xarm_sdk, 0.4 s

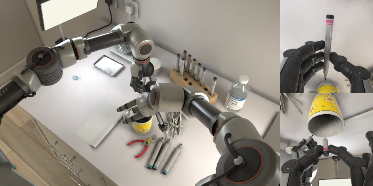R 546 -83 153, 27 51 -82, -88 47 0, 4, tips 0 -13 144, 23 78 145, 0 9 146, -23 78 145. L 692 2 58, 0 0 -100, 38 -92 0, 5, tips 0 13 145, 23 -10 146, 0 -10 146, -23 -9 146. Base. Camera 81 -385 910, 52 35 -78, 51 -86 -4
right.set_servo_cartesian([546.0, -83.4, 153.2, 179.9, 35.1, -117.9])
right.set_gripper_position(29)
right.move_thumb(0.0, -12.8, 143.6)
right.move_index(23.0, 78.0, 144.8)
right.move_middle(0.0, 9.2, 145.6)
right.move_ring(-23.0, 78.0, 144.8)
left.set_servo_cartesian([692.1, 2.0, 58.4, -180.0, 0.0, 22.4])
left.set_gripper_position(34)
left.move_thumb(0.0, 13.0, 144.6)
left.move_index(23.0, -10.1, 146.4)
left.move_middle(0.0, -9.8, 146.2)
left.move_ring(-23.0, -9.3, 146.3)
base.move(0.0, 0.0, 0.0)

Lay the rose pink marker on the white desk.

right.set_servo_cartesian([546.0, -81.3, 110.7, 179.9, 35.0, -117.4])
right.set_gripper_position(0)
right.move_thumb(0.0, 10.0, 131.5)
right.move_index(23.0, 77.7, 144.9)
right.move_middle(0.0, -24.6, 123.5)
right.move_ring(-23.0, 77.7, 144.9)
left.set_servo_cartesian([692.6, 2.8, 23.5, -179.9, 0.0, 22.4])
left.set_gripper_position(0)
left.move_thumb(0.0, -11.1, 131.6)
left.move_index(23.0, 4.0, 139.8)
left.move_middle(0.0, 2.8, 140.6)
left.move_ring(-23.0, 3.0, 140.6)
base.move(0.0, 0.1, 0.0)
